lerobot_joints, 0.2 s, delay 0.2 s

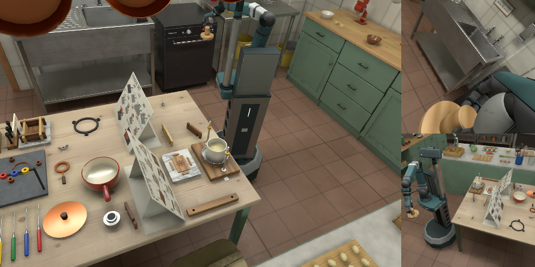R joints -36 -18 115 46 0, 375 248 355, 0 0 -100, 81 59 0, 32, tips 14 23 124, 21 70 125, 4 71 125. Torso joints 551. Base. Camera -1650 688 1201, 71 -17 -68, -15 -98 8
{"j1.pos": -36.0, "j2.pos": -17.8, "j3.pos": 114.8, "j4.pos": 46.1, "j5.pos": -0.1, "grip.pos": 34, "thumb_x.pos": 14.3, "thumb_y.pos": 23.1, "thumb_z.pos": 123.8, "index_x.pos": 20.6, "index_y.pos": 69.8, "index_z.pos": 124.9, "middle_x.pos": 4.1, "middle_y.pos": 71.1, "middle_z.pos": 124.8, "t1.pos": 550.9, "forward.pos": 0.0, "left.pos": 0.0, "turn_left.pos": 0.0}

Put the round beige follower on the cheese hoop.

{"j1.pos": -36.1, "j2.pos": -17.8, "j3.pos": 114.8, "j4.pos": 46.2, "j5.pos": 0.0, "grip.pos": 18, "thumb_x.pos": 15.5, "thumb_y.pos": 41.5, "thumb_z.pos": 118.9, "index_x.pos": 19.9, "index_y.pos": 56.2, "index_z.pos": 121.2, "middle_x.pos": 4.6, "middle_y.pos": 64.2, "middle_z.pos": 122.9, "t1.pos": 551.0, "forward.pos": -12.2, "left.pos": 0.1, "turn_left.pos": -1.1}
